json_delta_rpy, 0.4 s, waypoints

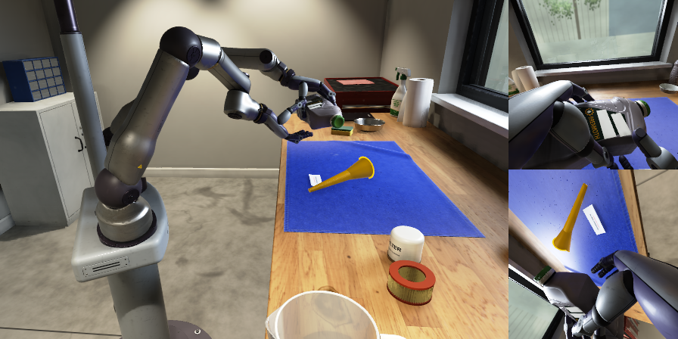R 629 -92 195, 98 3 21, 21 3 -98, 100, tips 17 -7 137, 28 109 138, 6 111 138, -17 110 134. L 699 -69 213, 7 -55 -83, -97 16 -18, 96, tips 16 6 137, 27 -105 138, 6 -107 138, -17 -106 134. Camera 62 -1054 470, 34 86 -38, 93 -38 -3

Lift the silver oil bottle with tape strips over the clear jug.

{"right": {"position": {"x": 58.6, "y": 3.6, "z": 12.4}, "rotation": {"roll": 0.0, "pitch": -0.5, "yaw": 0.5}, "grip": 0.80, "thumb": {"thumb_x": 0.1, "thumb_y": 9.4, "thumb_z": 0.1}, "index": {"index_x": -0.1, "index_y": -5.7, "index_z": -0.1}, "middle": {"middle_x": 0.0, "middle_y": -8.4, "middle_z": 0.0}, "ring": {"ring_x": 0.3, "ring_y": -8.4, "ring_z": 0.0}}, "left": {"position": {"x": -0.4, "y": 0.6, "z": 2.4}, "grip": 0.77, "thumb": {"thumb_x": 3.0, "thumb_y": -55.0, "thumb_z": -2.0}, "index": {"index_x": -2.9, "index_y": 37.1, "index_z": -2.0}, "middle": {"middle_x": 0.0, "middle_y": 21.9, "middle_z": -2.1}, "ring": {"ring_x": 0.0, "ring_y": 12.9, "ring_z": 0.9}}}
